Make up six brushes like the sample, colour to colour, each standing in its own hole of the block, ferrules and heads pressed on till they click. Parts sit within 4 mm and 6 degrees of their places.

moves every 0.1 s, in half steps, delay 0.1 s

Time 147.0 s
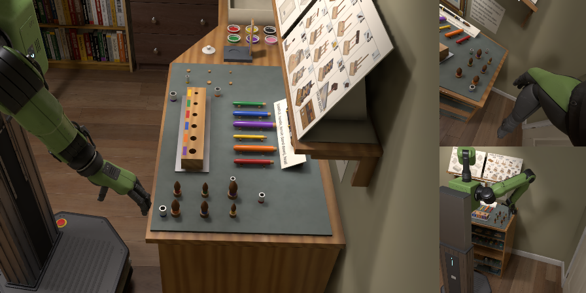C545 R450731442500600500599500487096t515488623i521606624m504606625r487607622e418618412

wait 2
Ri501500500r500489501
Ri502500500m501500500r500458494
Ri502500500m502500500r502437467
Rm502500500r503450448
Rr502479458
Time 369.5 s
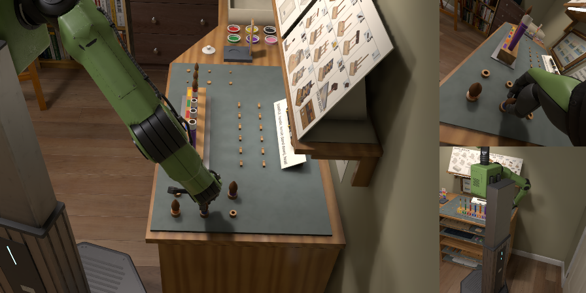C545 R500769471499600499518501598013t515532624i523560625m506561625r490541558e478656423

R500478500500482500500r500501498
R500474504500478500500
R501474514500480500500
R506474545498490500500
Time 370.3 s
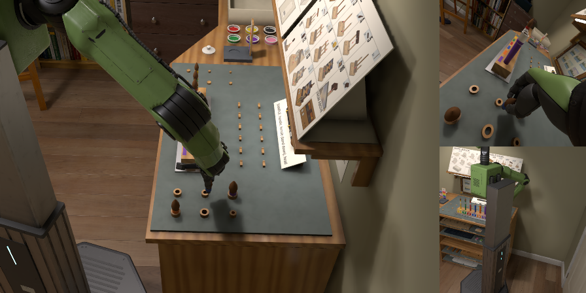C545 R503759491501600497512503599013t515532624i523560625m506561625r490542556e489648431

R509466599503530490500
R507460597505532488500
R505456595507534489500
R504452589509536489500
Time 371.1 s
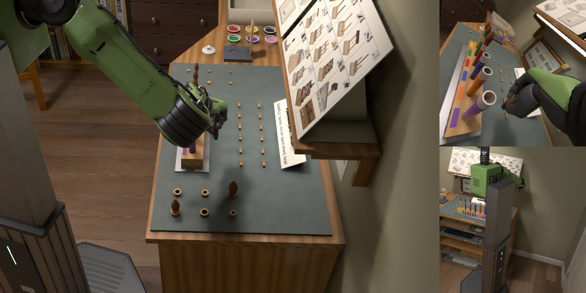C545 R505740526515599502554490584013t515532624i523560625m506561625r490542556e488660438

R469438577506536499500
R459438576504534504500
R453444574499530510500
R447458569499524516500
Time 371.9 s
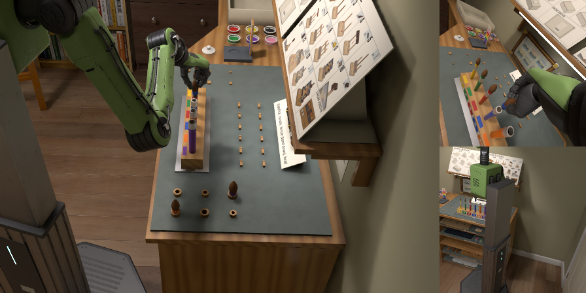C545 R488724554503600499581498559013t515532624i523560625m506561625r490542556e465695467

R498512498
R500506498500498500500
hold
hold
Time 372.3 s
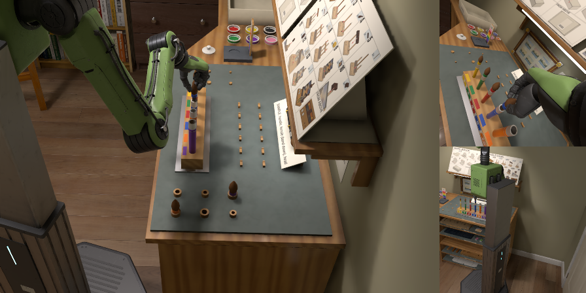C545 R488726554502600499580499560013t515533624i523560625m506561625r490543555e463696467

hold
R500502500
R500506500
R500510500
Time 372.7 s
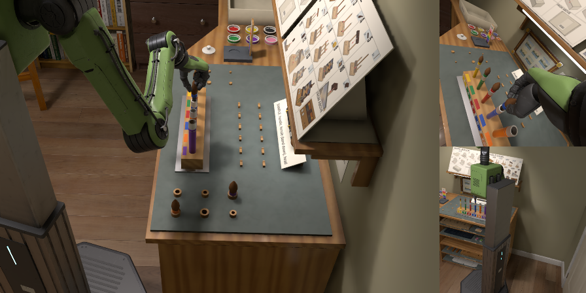C545 R488727554502600499580499560013t515533624i523560625m506561625r490543555e463696467

R500510500
R500510500500498500500
R500508500
R500506500
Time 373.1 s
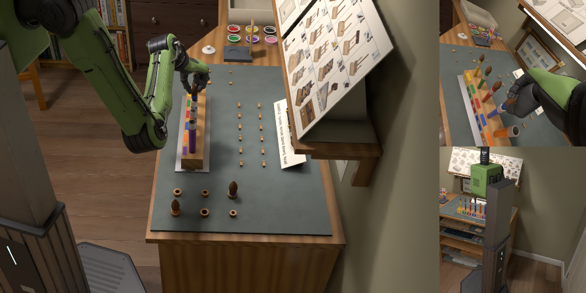C545 R488728554502600499580499561013t515533624i523560625m506561625r490543555e462696467

hold
hold
R500512500498498500500t501514496i499493498m500492497r500500501
R496518498498494500500t503524491i498488496m500488495
R494524499494482495500t503528488i498486495m500486493
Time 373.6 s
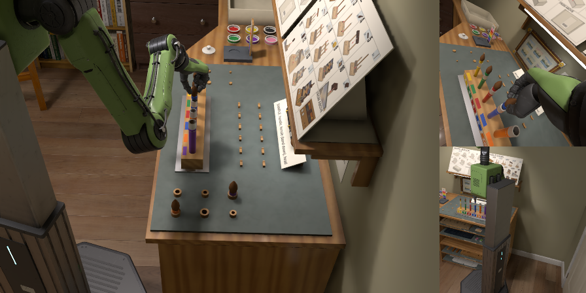C545 R488729554502600499579499562012t515533624i523560625m506561625r490543556e462697466

R492526501491476493500t503529488i498485495m500485493
R498530496496492500500t503528488
R505532490503512508500t504527488i497485494
R509534485507524513500
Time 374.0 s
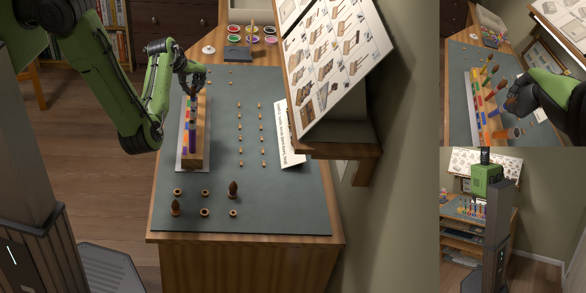C545 R487730555505600499573497568011t514534623i525559625m507562625r490543556e461697466

R511536485507526513500
R509534491497508506500
R502528498490486497500
R498528502485474493500
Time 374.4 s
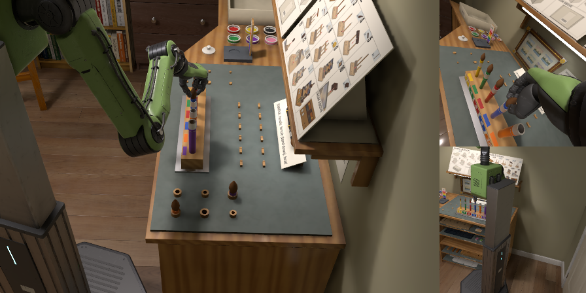C545 R487731554501600502579497561011t512534623i525558625m508562625r490543556e461696465

R498528502485476493500
R502528496492494499500
R507526491501514508500
R509516489503518508500
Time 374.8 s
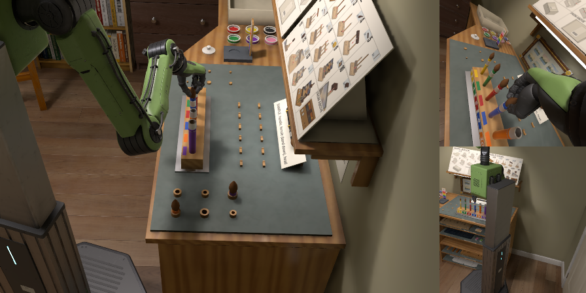C545 R486731555505600499572497569011t512534623i525558625m508562625r490543556e460697465

R509504493497512506500
R508494497496510502500
R506486501498508502500
R502486500
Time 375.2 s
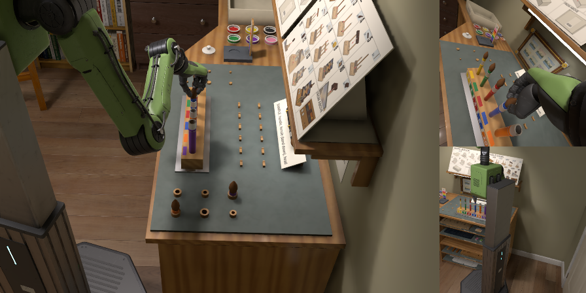C545 R488731554502600499578499563011t512534623i525558625m508562625r490543556e461697466

hold
hold
R500498500
hold
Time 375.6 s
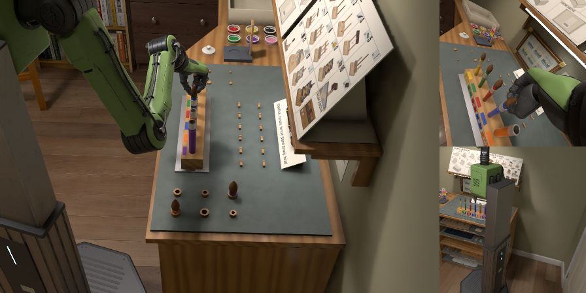C545 R488729554502600499579499561011t512534623i525558625m508562626r490543556e462696466

hold
hold
R498504500
R498508500500498500500t504521493i497490497m498488495
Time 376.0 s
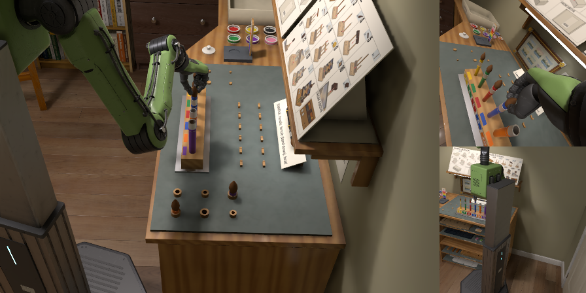C545 R488729554502600499579499561011t512534623i525558625m508562626r490543556e462696466

R500510500t501507498i499497499m499496498
R500508500500498500500t500499500i500501500m500501500
Rt500498500i501502500m501502500
R498498500t500497500i500503500m501503500
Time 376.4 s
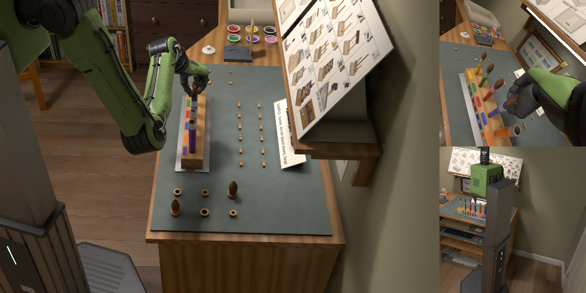C545 R488731554502600499578499562014t512532623i524559625m507563626r490543556e462696466

R498472500500502498500t500497500i500504500m501504500
R500444498500504496500t501496500i500505500m500504500r500499503
R506434478500516496500t502492500i500509500m499507499r500498506
R510442457498528498500t502494501m498505500r500498507
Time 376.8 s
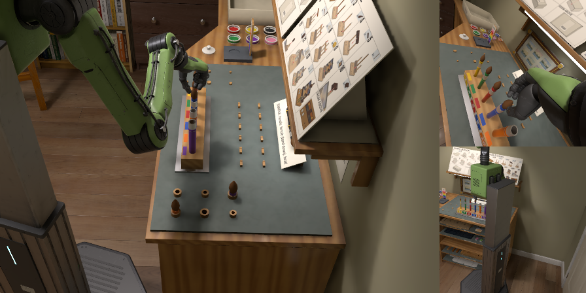C545 R488723553504600499580497560024t513528624i525565625m508568626r490542558e465695466

R510466439498534502500t502496501i499505500r500499505
R506490432500536504500m499501500r500499504
R503508428500538504500t501499500
R501518430499538506500
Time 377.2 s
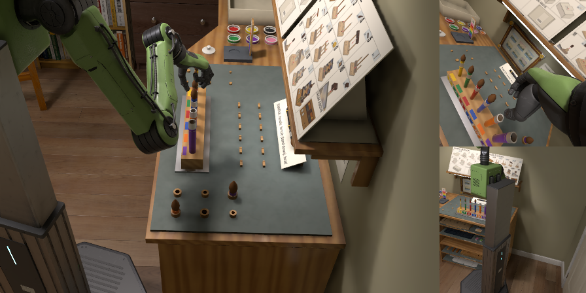C545 R489717542503600498591498542034t515522624i524571625m507572626r490541564e470691461

R499526430499538506500
R497530427499538506500
R495532427500538504500
R493534427498538504500
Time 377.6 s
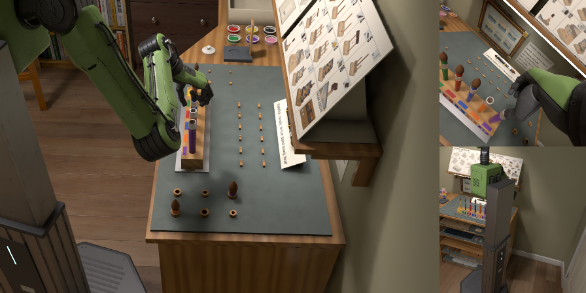C545 R489722527499600498599502515035t515522624i524571625m506572625r490540566e472686451

R493536427498538504500
R491538427500538502500
R491540427500538502500
R491540427500538502500
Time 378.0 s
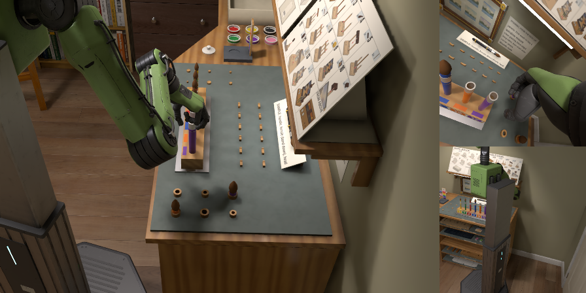C545 R486731510496600499599504484035t515522624i524571625m506572625r490540566e470681439

R489542427500538500500
R487542426500538500500
R487542426498538500500
R487544428498538498500
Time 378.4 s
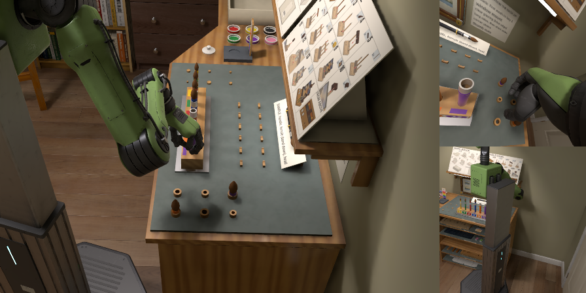C545 R484740494495600500590504458035t515522624i524571625m506572625r490540566e465678431

R486546432500538498500
R486548432500538496500
R486552436498538496500
R485554442498536496500
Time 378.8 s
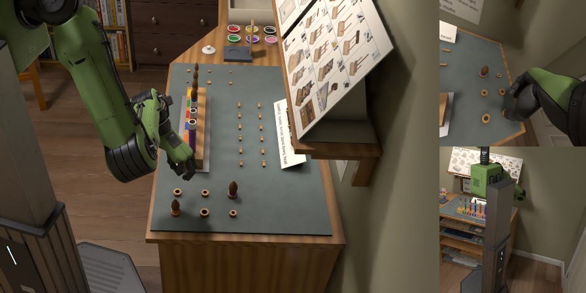C545 R481748482497600501578503437035t515522624i524571625m506572625r490540566e461677427

R488548457500530498500
R490538473500522498500
R495526487500514498500
R499516494500508500500
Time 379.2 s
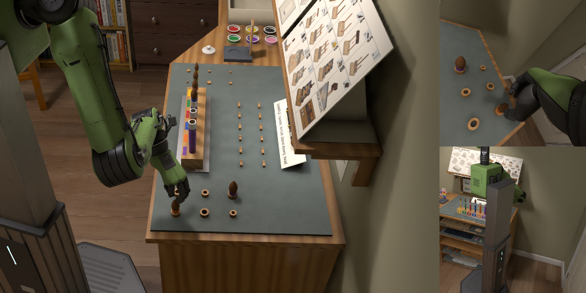C545 R479759472500600501561501421035t515522624i524571625m506572625r490540566e453680426

hold
hold
hold
R500520500500508500500
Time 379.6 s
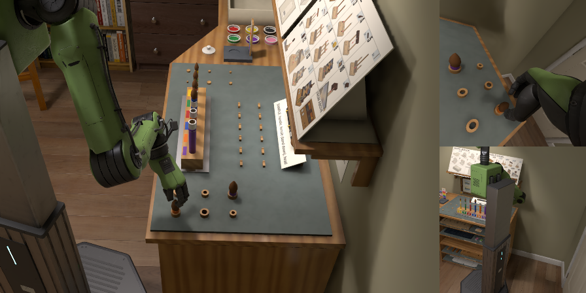C545 R478760471500600501559501419035t515522624i524571625m506572625r490540566e453680426

R500540500500514500500t500503500i500498500m500497500
R498542502500514500500t500504500i500499500m500498500
R498530502500510500500t500502500i500498500m500498500
R500516500500506500500t500504499m500498499
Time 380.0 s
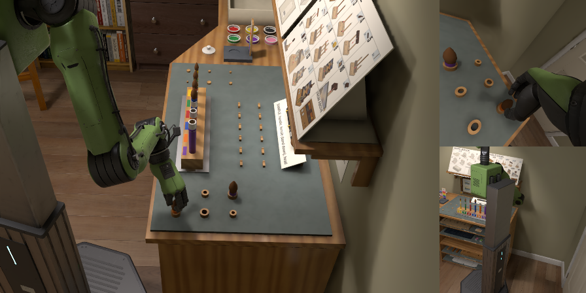C545 R478767471500600501552501415031t515524624i524570625m506570625r490540566e450685430

Rt500499500m500499500
R500500500t500499500
Rt500502501i500497501m500497501
Rt500510500i500490500m500490500
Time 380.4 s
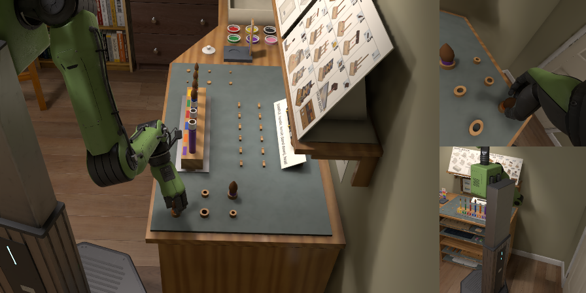C545 R478769471500600501551501414028t515525624i524568625m506568625r490540566e450685430

Rt500504499i500498499m500498499
Rt500502500i500497500m500497500
Rt500502500i500498500m500498500
Rt501507498i499494499m500495499r500500499
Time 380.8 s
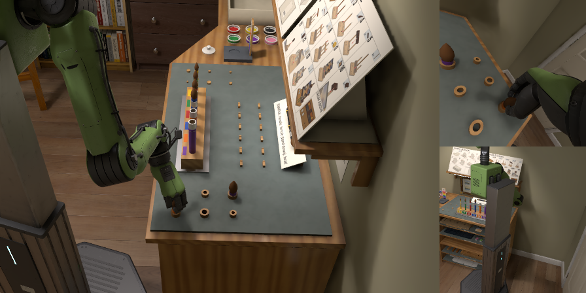C545 R478769471500600501551501414019t515529624i524563626m506563626r490540566e450685430

Rt501513496i499493498m500494497r500500497
Rt501513496
Rm499495498r500500497
Ri499494498r500500497
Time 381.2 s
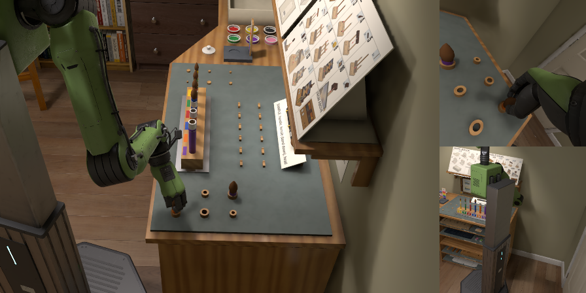C545 R478769471500600501551501414016t515531624i524562625m506562625r490540563e450685430

hold
Rr500501497
hold
R500496502r500501497
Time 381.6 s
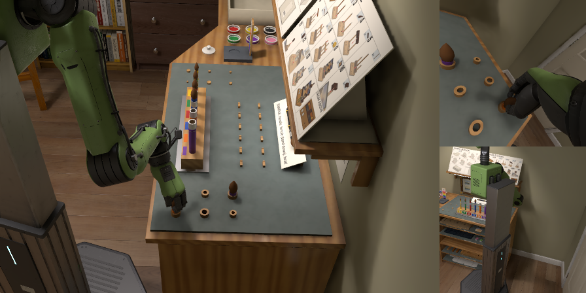C545 R478769471500600501551501414015t515531624i524562625m506562625r490541559e450685430

R500474504500492500500
R501448508500482500500
R502432522502472502500r500501499
R502426542502466504500
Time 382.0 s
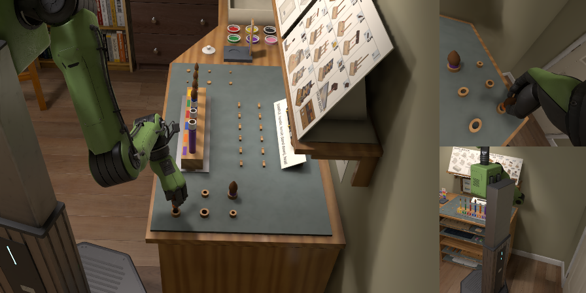C545 R479759474499600502560502420015t515531624i524562625m506562625r490542557e453681427

R503428557501462506500
R502432564502462504500
R502436566502462504500
R502438568502462504500
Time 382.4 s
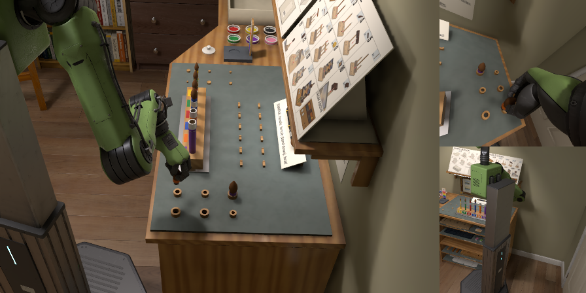C545 R479745487495600502580505440015t515531624i524562625m506562625r490542556e460679429

R502440568502462504500
R500442568502462502500
R500442568504462502500
R500444568504462500500
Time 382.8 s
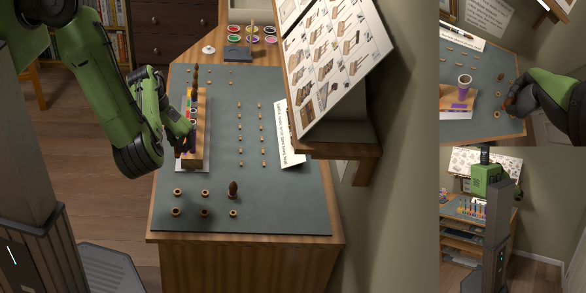C545 R479734499493600501592507461015t515531624i524562625m506562625r490542556e464680433

R500448568504462500500
R500452566502462498500
R502454566502462498500
R504460567502462496500
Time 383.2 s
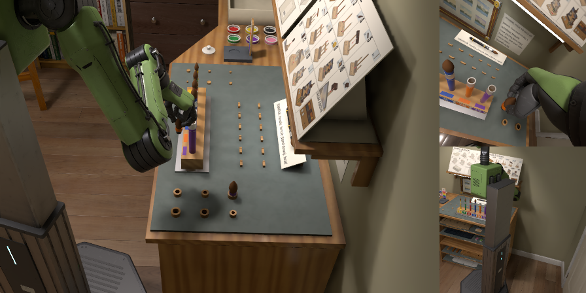C545 R480722515494600501599507492015t515531624i524562625m506562625r490542556e468684444

R508468567504462496500
R514478568503462494500
R520492564503462492500t500511497m501495498r500501499
R524504563503464492500
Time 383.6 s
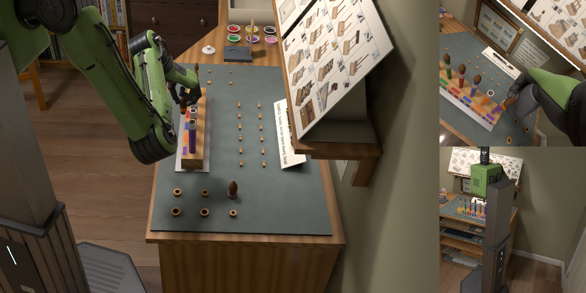C545 R483717529497600502598502520015t515531624i524562625m506562625r490543556e470687452

R525516555501464492500
R520524544501468492500
R514526525502476496500
R505522511502484498500
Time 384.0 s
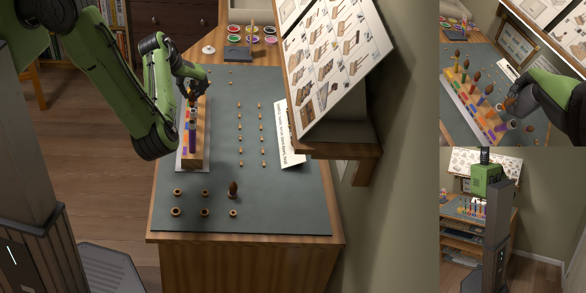C545 R488721538502600502591498541016t515531624i524562625m507562625r490543556e470688454

R502516502
R500510500500496500500
hold
hold
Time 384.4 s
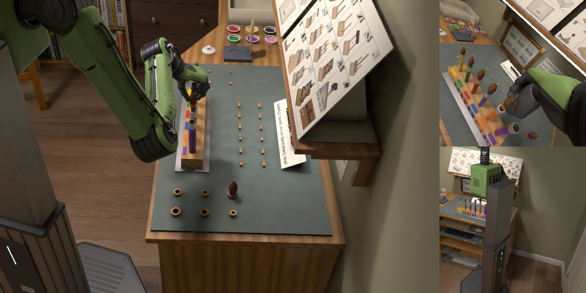C545 R488724539502600502589497545016t515531624i524562625m507562625r490543556e470688453

hold
R500504500
R500508500498500502500
R500510500498498502500
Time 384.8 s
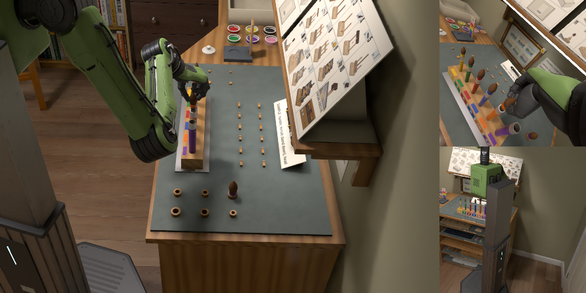C545 R488725539502600501589498545016t515531624i524562625m507562625r490543556e469688453

R500510502500496500500
R500510500500496500500
R500508500500496500500
hold
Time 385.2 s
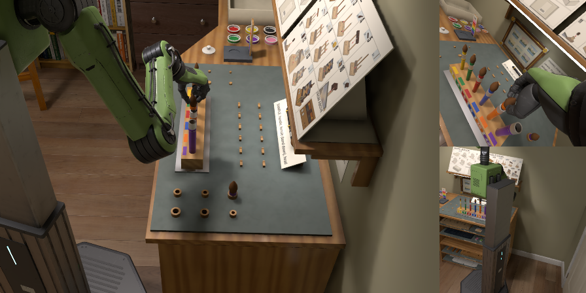C545 R488726539502600501588498547016t515531624i524562625m507562625r490543556e469688452

R500504500
hold
hold
R498510498500496500500t503520494i498490497m499491497r500500501
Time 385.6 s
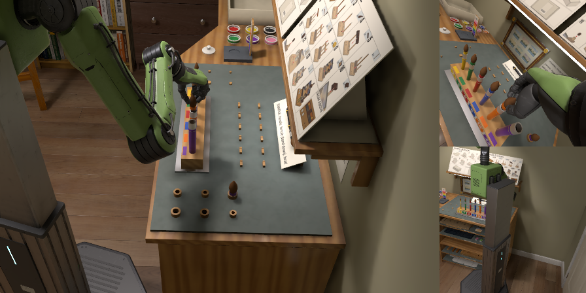C545 R488726539502600501588498548016t515531624i524562625m507562625r490543556e469688452

R496516498498488500500t504528488i497486495m499487494
R494524499494478497500t504529488i497485495m499486494
R494526501490474495500
R498528496496488500500t503527489r500500499
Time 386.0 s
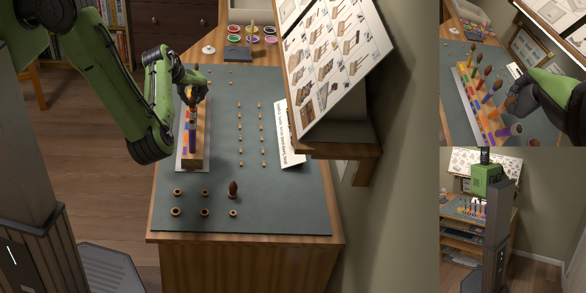C545 R487728539505600499580497559014t515534623i524563625m506563625r490543556e468688451

R505532490503508506500
R511534487509522511500
R513534485507522513500
R509530493500506504500
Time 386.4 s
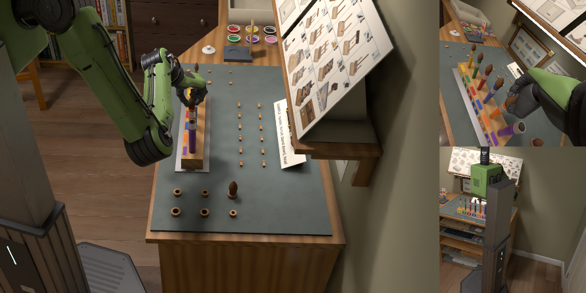C545 R487729539501600505585496553014t514534623i524562625m506563625r490543556e468687449

R504528498488488497500
R502528502484478495500
R502528504484480495500
R504528498494496501500
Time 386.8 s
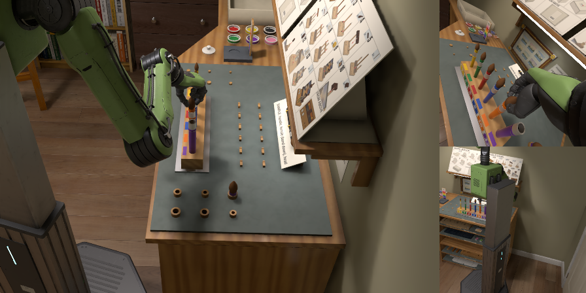C545 R486729539505600500578496562014t515534623i524563625m506563625r490543555e468688450

R509526493501512506500
R511516493501518506500
R511504495497516506500
R508494499498514504500
